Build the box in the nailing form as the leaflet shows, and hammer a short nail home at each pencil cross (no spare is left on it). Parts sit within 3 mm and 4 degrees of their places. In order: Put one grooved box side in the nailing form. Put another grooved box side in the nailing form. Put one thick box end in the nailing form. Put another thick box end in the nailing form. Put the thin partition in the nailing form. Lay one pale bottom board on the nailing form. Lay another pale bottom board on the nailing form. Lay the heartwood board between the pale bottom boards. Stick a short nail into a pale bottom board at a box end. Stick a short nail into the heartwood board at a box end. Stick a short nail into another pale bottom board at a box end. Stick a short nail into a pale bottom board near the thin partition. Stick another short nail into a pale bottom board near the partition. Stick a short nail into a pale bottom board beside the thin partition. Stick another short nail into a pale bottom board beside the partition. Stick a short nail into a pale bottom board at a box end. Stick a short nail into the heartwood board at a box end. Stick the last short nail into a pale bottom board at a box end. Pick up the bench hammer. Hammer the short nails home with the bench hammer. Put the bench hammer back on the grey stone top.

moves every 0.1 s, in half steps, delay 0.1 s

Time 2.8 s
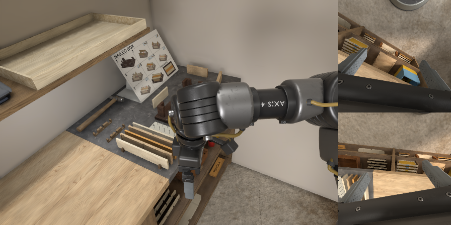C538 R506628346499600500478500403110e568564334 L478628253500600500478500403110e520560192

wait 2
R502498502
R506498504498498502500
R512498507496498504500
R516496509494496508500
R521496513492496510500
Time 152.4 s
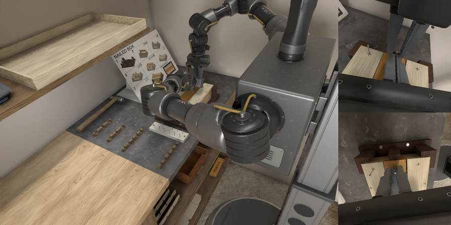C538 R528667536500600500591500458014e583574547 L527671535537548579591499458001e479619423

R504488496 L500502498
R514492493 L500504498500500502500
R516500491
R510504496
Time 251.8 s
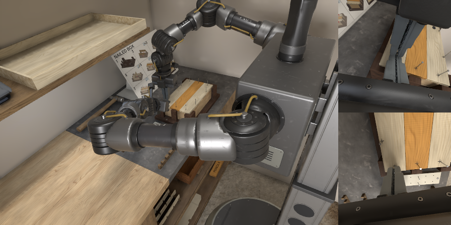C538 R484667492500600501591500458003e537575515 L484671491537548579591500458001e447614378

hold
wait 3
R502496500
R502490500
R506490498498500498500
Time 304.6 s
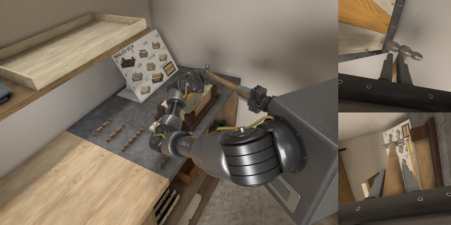C538 R567656483438499578499600500032e669679430 L532655513531544584515410541010e487648400

R502374498543500530500e485490517
R500512498498500500500e500502496
R498642498453500468500e513510483
R500610498465500476500e511508485
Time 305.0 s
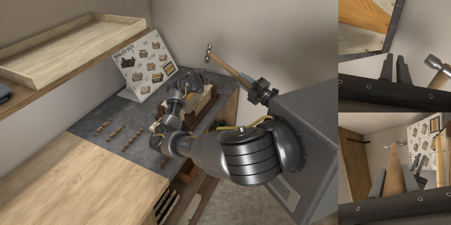C538 R567641483439479577488598517032e668678431 L532655513531544584515410541010e487648400

R502466500514500509500e498498502
R502382498539500526500e489492515
R502372498543500530500
R500510498502500502500
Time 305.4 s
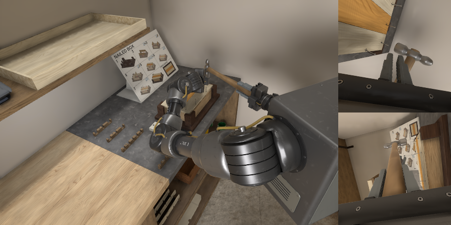C538 R567647484438488578493599510032e668679431 L532655513531544584515410541010e487648400

R498640498455500468500e515508483
R504602492465500476500
R509446486514500509500
R513354479543500528500
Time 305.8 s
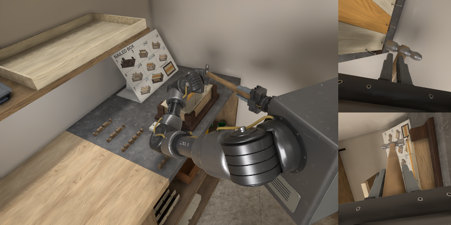C538 R567656483438500578500600500032e669679429 L532655513531544584515410541010e487648400

R513324477554500536500e481492519
R511386481537500524500e489492517
R506448492517500511500e494494510
R502492500e500498502
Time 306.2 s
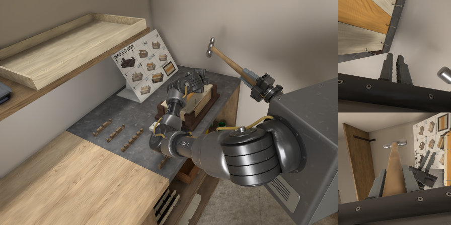C538 R570630479441470574483595526032e666678432 L532655513531544584515410541010e487648400

hold
hold
hold
hold
R500494498
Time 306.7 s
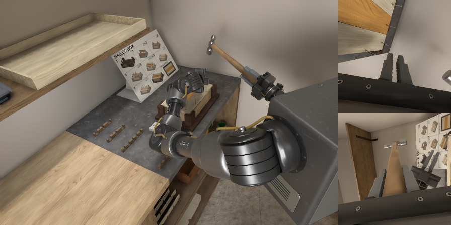C538 R570629479441470575483595525032e666678432 L532655513531544584515410541010e487648400

hold
R500492498
hold
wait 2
R500498500504502504500
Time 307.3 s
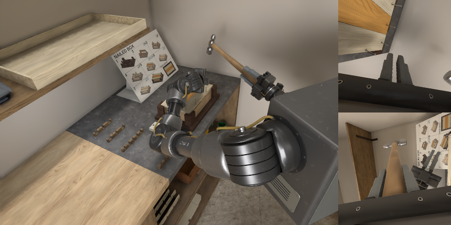C538 R570629479441470574483595525032e666678432 L532655513531544584515410541010e487648400

R498524506496502500500
R483648527463500478500
R474754539436500457500e527504485
R485664523461502474500e511506487
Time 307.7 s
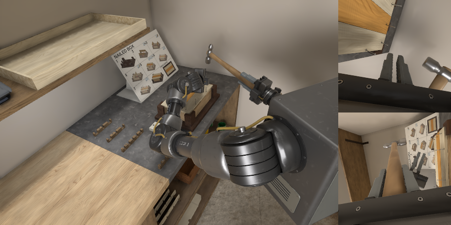C538 R567646482439488578493599510032e667679430 L532655513531544584515410541010e487648400

R504460492516506509500e484506493
R511346469537506522500e464508498
R509328470543506528500e458502504
R492512498498502500500e488506493
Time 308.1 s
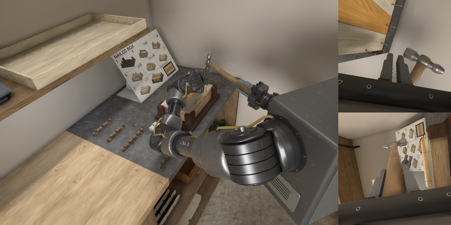C538 R567642481441483579491598515032e666680429 L532655513531544584515410542010e487648400

R479698527449500470500e513506485
R489656523461502476500e513506485
R508462496512504507500e492502496
R515348473539504522500e476500505
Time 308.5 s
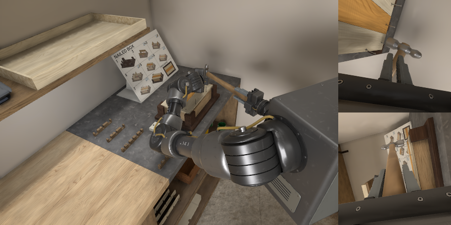C538 R565658483441497581498600503032e665681427 L533655513531544584515410541010e487648400

R513330473545504528500
R494512500502502502500
R481698529449500470500e519506487
R489658525459498476500
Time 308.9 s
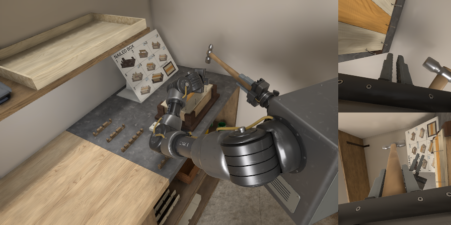C538 R566646481444486581493599512032e661681427 L532655512531544584515410541010e487648400

R510462498512500507500
R519346475539502522500
R517330473543502528500e481492519
R498518502498500498500e506496506
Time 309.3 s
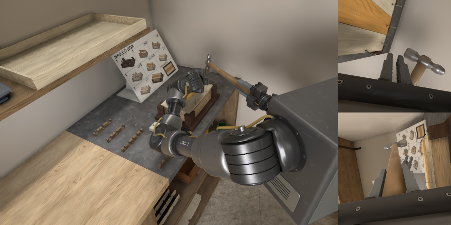C538 R567642481444482581490598515032e662682426 L532655513531544584515410542010e487648400

R481698531449498470500e524502493
R489662527459500476500e521506487
R510466498510500508500e502500502
R519348473539502520500e486496511
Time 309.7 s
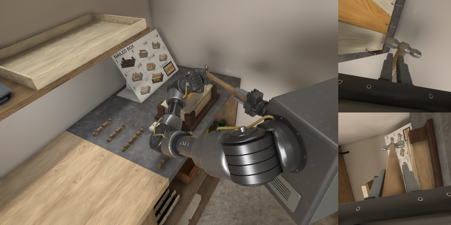C538 R565659484443496582498600503032e664682426 L532655513531544584515410541010e487648400

R519306469551500532500e481490521
R515364477543500526500e491490518
R510442492e496494510
Re500498502
